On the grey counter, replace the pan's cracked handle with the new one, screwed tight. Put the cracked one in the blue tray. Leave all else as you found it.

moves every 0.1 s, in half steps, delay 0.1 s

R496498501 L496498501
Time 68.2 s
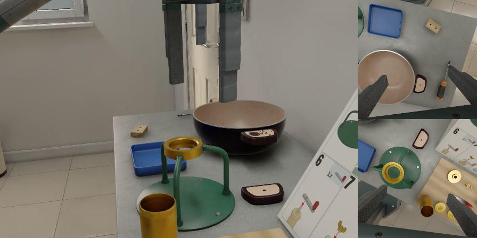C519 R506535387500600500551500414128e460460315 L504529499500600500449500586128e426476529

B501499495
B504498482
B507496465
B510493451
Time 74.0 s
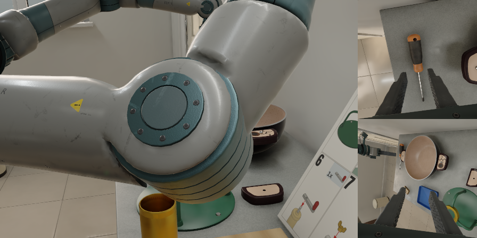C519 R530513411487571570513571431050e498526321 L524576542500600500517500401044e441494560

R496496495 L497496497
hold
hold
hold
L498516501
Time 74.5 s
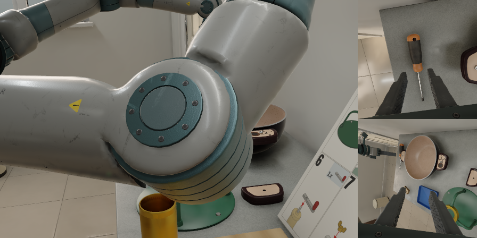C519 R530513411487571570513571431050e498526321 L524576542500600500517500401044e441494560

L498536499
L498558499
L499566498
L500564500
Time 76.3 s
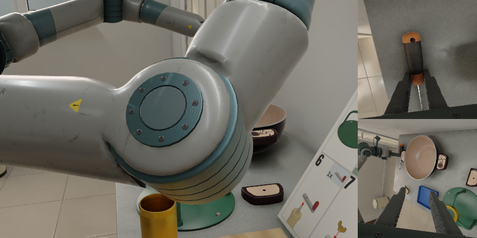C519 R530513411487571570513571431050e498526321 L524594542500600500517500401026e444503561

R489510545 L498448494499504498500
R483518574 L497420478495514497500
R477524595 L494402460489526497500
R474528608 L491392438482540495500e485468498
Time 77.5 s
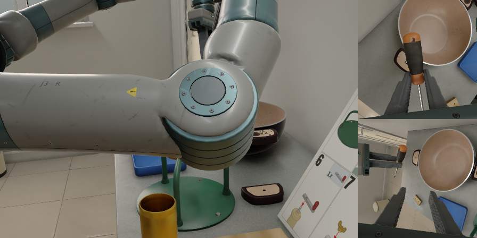C519 R521525455486571569513571430050e505531347 L521553511507595468447477418026e437494563

R495502510 L488456393472562464500
L489468395474558462500
L488480399476556461500
L491492409478548463500
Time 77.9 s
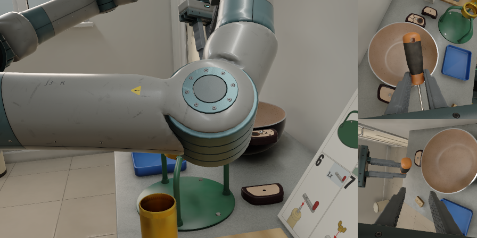C519 R521526458487571569513571431050e506532350 L519545492510586450416480449026e437497564

R499498498 L493500421481542466500
L493504437485532471500
L492504454489522478500
L494502475492512488500
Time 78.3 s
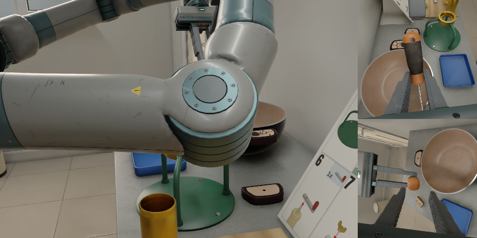C519 R521526458487571570513571431050e506532350 L518545478512577438403495476026e439504565

L496500487496506495500
hold
hold
hold
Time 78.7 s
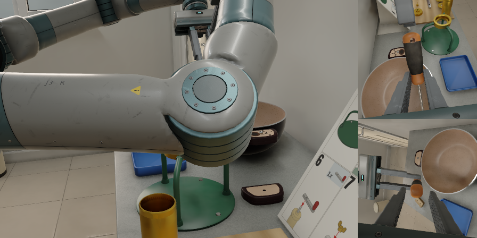C519 R521526458487571570513571431050e506532350 L518545474512574434402500481026e439507566

R493510512
R491524526498500499500
R488542541
R487548548
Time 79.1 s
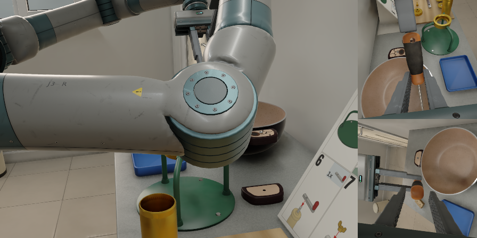C519 R520528460487571569513571430050e506532351 L518545474512575434402500481026e439507566

R487548548
R489542541
R490530530
R492522521
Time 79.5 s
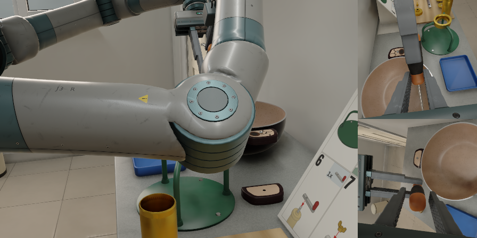C519 R518537470487572569514570430050e506537357 L518545474512575434402500481026e439507566

hold
hold
hold
hold
R499498498500500500460
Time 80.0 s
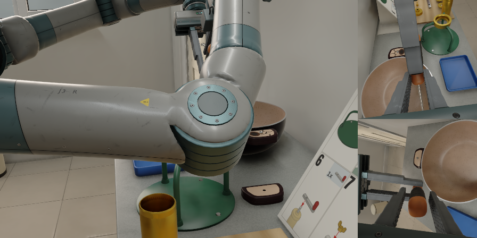C519 R518539472487571569514570430050e506539358 L518545474512575434402500481026e439507566

R499498498500500500460
R498498499500500500462
hold
R497498497
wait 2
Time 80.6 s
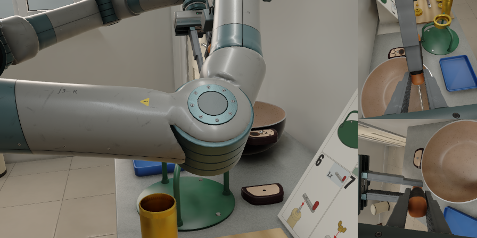C519 R518539472487572569514570430028e506539359 L518545474512574434402500481026e439507566

hold
L499498498500500500540
L499498498500500500540
L498498499500500500540
L498498499500500500530
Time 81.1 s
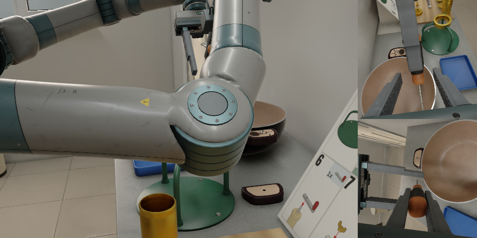C519 R518539472487572569514570430028e506539358 L518545474512574434402500481066e439507566

hold
hold
R499496496500502500500
R503494491494510506500
R511490482488520514500 L498496499
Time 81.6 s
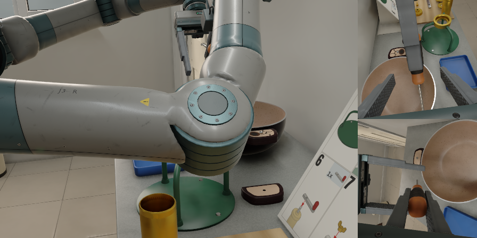C519 R518539472487572568513570429028e506539358 L518545475512574434402500481096e439507566

R519486473478534523500e504448501 L495482510
R526482467471544530500e504438507 L495470518e490486503
R530478460466552533500e502430514 L512476505498500499500e494486500
R530476460466554531500e500430519 L531496478493500498500e533502477
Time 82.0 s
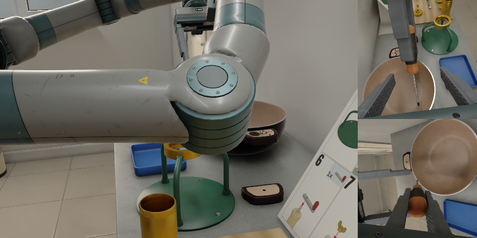C519 R522537467490579560487559420028e506531358 L518542477513574434402500481096e438506566

R531478457465558529500 L549524447491502499500
R533478457464560528500 L559542426491502499500
R532478455466562525500 L562550416491502499500
R530476455465564523500 L562552414491500497500
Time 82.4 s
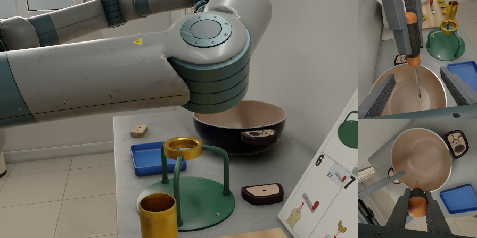C519 R527534461492588547453538420028e506519362 L525546470512571431402500482096e445508561

R529474458466564519500e487418519 L558552415491500497500
R529474458467566516500e485414519 L555552420491500497500
R530474455468566512500e480408517 L547548429491500497500
R530476455469568509500e475410522 L539544442
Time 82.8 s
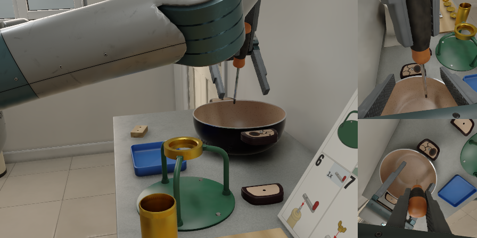C519 R533530453495596527418512444028e504505365 L537557453512566426401499483096e457515551

R531474457468566506500e469410530 L525538457495500497500
R530474460470564503500e467414535 L514532471
R526478463473558500500e467426535 L504520484
R522488468479550498500e474446533
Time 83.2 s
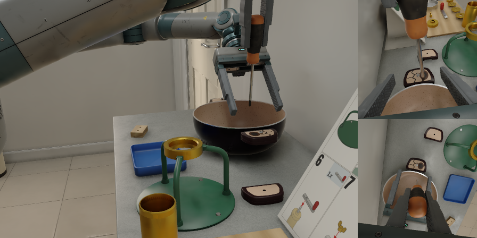C519 R539527446498599512403501476028e499489369 L542563446512564424401500484096e462521545

R515504474485538498500
R509516483491526499500
R505516488
R500510494498504499500
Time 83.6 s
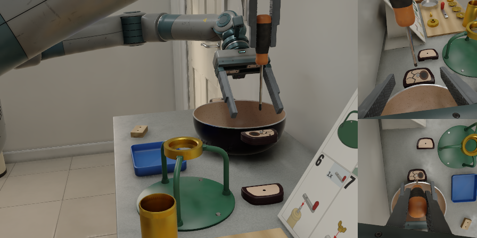C519 R542527442500600501400500503028e496482372 L542564446513564424401500483096e463522545

hold
hold
hold
R498510499 L501516489500498500500
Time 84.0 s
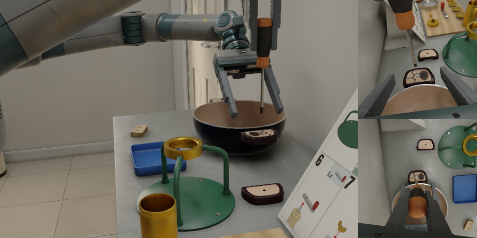C519 R543528441500600500400500504028e497482372 L542564446513564424401500483096e463522545

R497524497500498500500 L502534479500496500500
R497534497 L504548472
R497534497 L504548474
R497528497 L502542479
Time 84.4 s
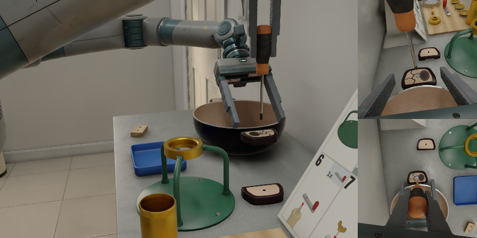C519 R542532441500600500400500503028e497484371 L542569443514564424402500482096e464524544

R497522497 L499530484500498500500
L499516490
L498506494
hold
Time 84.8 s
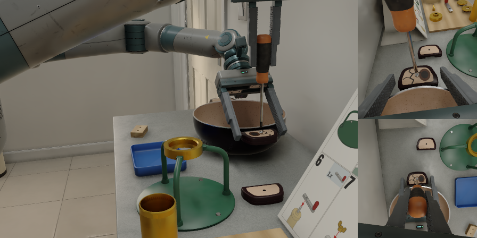C519 R542536441500600500400500503028e499487369 L543576440514564425402500481096e465528542

hold
hold
L498496499500500500479
hold
hold
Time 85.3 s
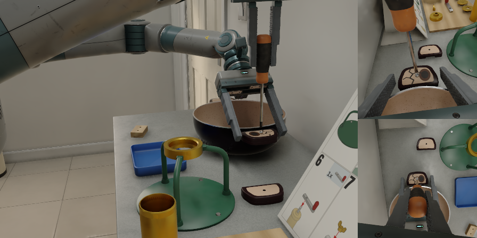C519 R542536441500600500400500503028e499487369 L543576440514564425402500481081e465528542

hold
L498496501500500500494
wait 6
R498506499
R498512499
R499516496
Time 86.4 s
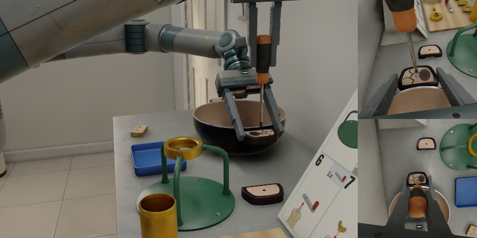C519 R542537441500600500400500503028e499487369 L543576440514564424402500481081e465528542

R497514497
R498508499
hold
hold
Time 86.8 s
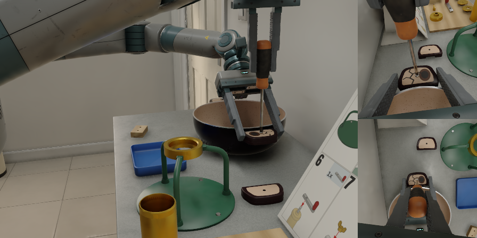C519 R542539441500600500400500503028e499488369 L543576440515564425402500481081e465528542

R498500499500450500500e502506506
R498498499500402500500
R498498499500370500500
R498498499500366500500
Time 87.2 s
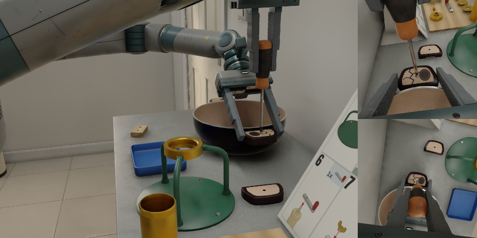C519 R543539441500600500403500477028e499489369 L543576440514564425402500481081e465528542

R498498499500366500500e506518506
R498498499500366500500
R498498499500366500500
R498498499501366502500e504516507
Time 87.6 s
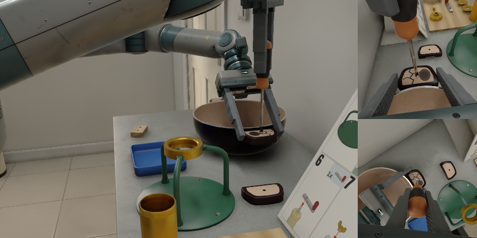C519 R543539441500600500451500413028e500492369 L543576440514564425402500481081e465528542

R498498499501366502500
R498498499500366500500
R496498499500366500500e505516509
R496498499500366500500
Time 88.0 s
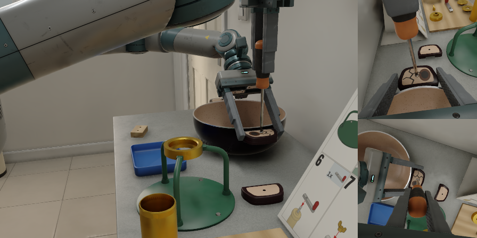C519 R543539441501600500541499409028e501494369 L543576440514564425402500481081e465528542

R496498499501366502500e503510510
R496498499501364502500
R498498499501366502500
R498498499500366500500e503512510
